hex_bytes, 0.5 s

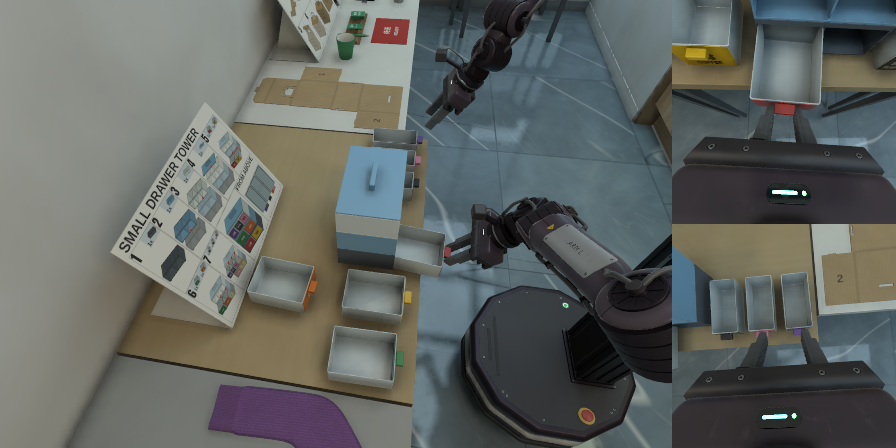R 224 664 851, -49 87 9, 17 0 99, 48. L 235 770 495, -59 79 15, 25 0 97, 27. Base. Camera 812, -3 79 61, 100 4 0

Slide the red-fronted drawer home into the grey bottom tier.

800800800800800800914AAB85899A868771752FFF800800800
